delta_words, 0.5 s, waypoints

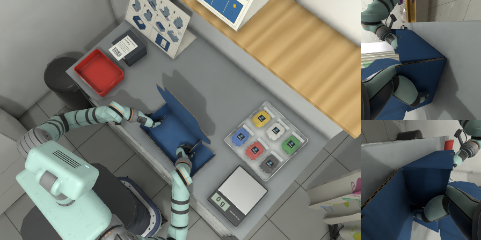R -1 1485 357, 60 70 38, -62 10 78, 1, tips 13 29 105, 17 42 105, 4 43 104. L -153 1481 508, 48 71 51, -75 3 66, 12, tips 11 -28 102, 17 -53 104, 4 -52 104. Base. Camera 1511, -3 95 32, 100 3 0

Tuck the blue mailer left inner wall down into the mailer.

R right 2 up 84 near 8 tipnear 1 ccw 1 tipleft 8 open 19t500492500i500512500m500511501 L right 1 down 4 away 1 ccw 1 close 12t508478492i499516494m500515495 B500500500
